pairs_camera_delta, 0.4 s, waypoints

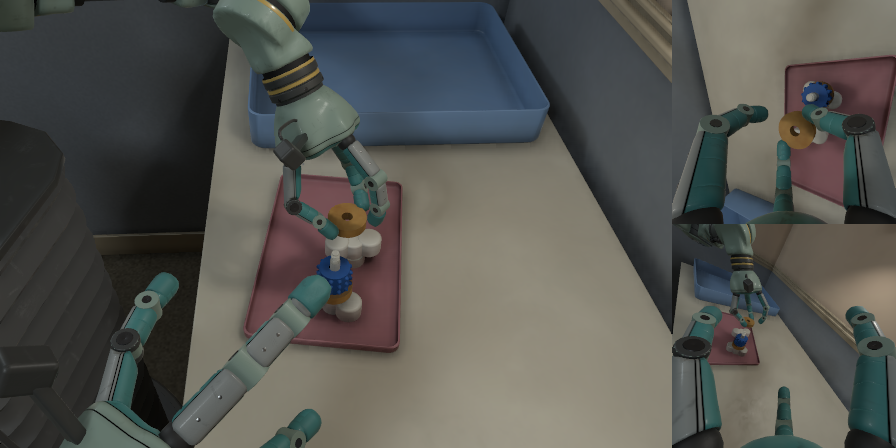R -54 78 375, 51 -56 66, 86 38 -35, 142, tips 0 -82 147, 71 41 147, -71 41 147. L 21 -11 647, 40 84 37, -88 47 -10, 47, tips 0 32 147, 25 -15 146, -29 -17 146. Camera 594, 3 -70 -72

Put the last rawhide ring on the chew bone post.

R: position x=+0 y=+0 z=+0 rotation rx=+0.0 ry=+0.0 rz=+0.0 | L: position x=-8 y=+17 z=-15 grip=-18 thumb thumb_x=+0 thumb_y=-4 thumb_z=-1 index index_x=-1 index_y=+0 index_z=+0 middle middle_x=+4 middle_y=+5 middle_z=-1
